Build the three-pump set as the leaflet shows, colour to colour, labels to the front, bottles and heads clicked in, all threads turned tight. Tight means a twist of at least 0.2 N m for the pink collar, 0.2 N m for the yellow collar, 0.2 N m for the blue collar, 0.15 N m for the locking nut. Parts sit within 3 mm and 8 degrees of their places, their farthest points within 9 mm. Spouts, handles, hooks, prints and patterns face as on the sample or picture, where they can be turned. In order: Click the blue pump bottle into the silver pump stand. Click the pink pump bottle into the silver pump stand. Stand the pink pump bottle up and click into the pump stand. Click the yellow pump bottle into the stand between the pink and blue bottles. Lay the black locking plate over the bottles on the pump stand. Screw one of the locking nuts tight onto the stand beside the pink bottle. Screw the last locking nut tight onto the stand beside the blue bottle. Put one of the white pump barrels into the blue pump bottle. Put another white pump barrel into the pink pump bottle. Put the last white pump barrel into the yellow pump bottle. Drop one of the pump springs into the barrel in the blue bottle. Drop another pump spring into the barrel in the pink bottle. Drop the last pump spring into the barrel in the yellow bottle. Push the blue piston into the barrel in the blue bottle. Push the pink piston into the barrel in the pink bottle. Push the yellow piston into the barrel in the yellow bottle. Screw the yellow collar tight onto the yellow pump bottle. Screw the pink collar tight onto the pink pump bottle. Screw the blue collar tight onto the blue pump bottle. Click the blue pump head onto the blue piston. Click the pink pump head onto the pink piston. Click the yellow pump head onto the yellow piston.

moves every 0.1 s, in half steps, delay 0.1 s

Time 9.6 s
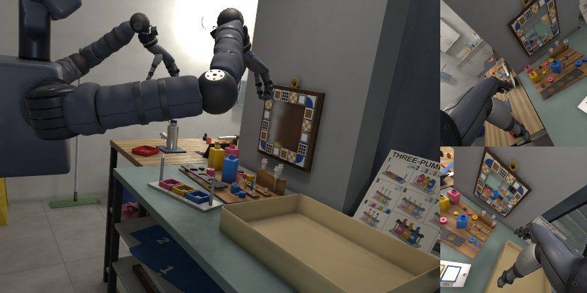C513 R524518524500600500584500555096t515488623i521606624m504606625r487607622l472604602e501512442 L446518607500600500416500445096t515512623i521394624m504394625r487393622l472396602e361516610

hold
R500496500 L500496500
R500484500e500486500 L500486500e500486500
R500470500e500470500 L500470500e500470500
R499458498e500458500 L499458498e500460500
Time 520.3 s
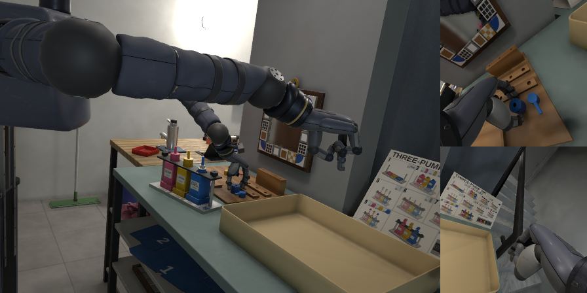C513 R565538417543590506590457510000t521544580i518547624m506544575r490540566l478539560e460502361 L528603560500600500423500437041t515481624i524425625m506425625r490460566l479461559e456515592

Lt500498500i500501500m500502500
Li499500500m500501500
Lt500496500i500504500m500504500r500500499
Lt500498500i500502500r500500501
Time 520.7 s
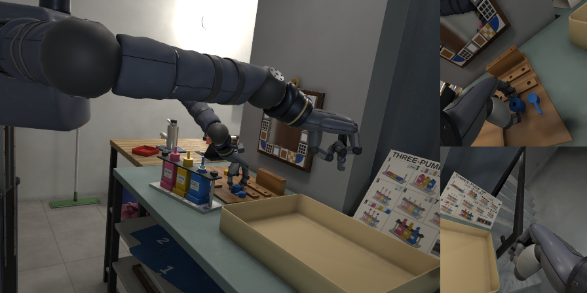C513 R565538417543590506590457510000t521544580i518547624m506544575r490540566l478539560e460502361 L528603560500600500423500437031t515476624i524429625m506430625r490460566l479461559e456515592

Lt500499500i500504500m500503500
Lt500496499i500501500m500502499r500501500
Lt501491498i500502499m500503498r500500497l500500498
L498498501t501487497i499504499m500504498
L498484501500498500500r500500497l501500497
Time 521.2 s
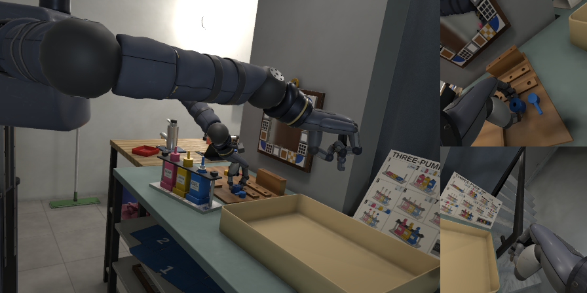C513 R565538417543590506590457510000t521544580i518547624m506544575r490540566l478539560e460502361 L528603560500600500423500437027t515474624i524431625m506433625r490460565l479461559e456515592

L499466498500496500500i499505499m500506499r500500497
L494444492500490500500t500490498r500500497l501499498
L485428485500482500500i500506499r500500497l500500498
L473418474500472500500r500500497l500500498e504464500
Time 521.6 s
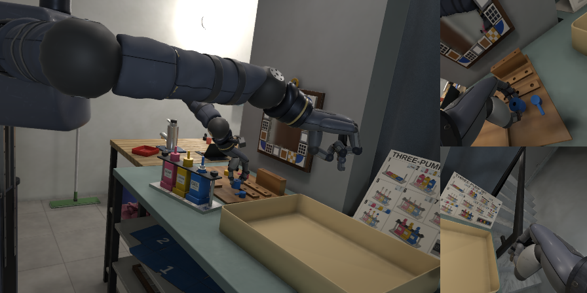C513 R565538417542590506590457510000t521544580i518547624m506544575r490540566l478539560e460502361 L528596559500600500425500434026t515473624i523431625m506433625r490460562l479460556e456513593

L460420462500466500500e511462492
L450426452500464500500i499505499r500499497l500499498
L444432446501462502500
L444434444501462502500
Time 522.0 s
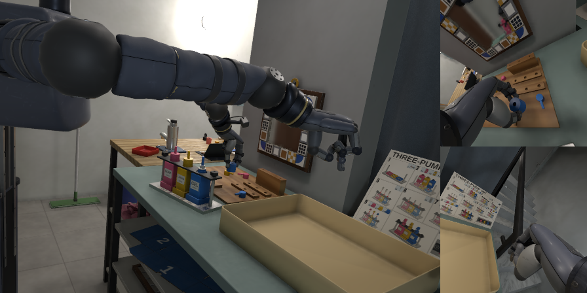C513 R565538417542590506590457510000t521544580i518547624m506544575r490540566l478539560e460502361 L520579552501600500443500418025t515473624i524432625m507433625r490460559l479460553e457505592

Re498500501 L444436444499464503500t501489497r500499499l500499499e526474468
L444436444499464503500e530452457
L445436443500464500500e528430454
L446442445500468500500r499499499e524420447
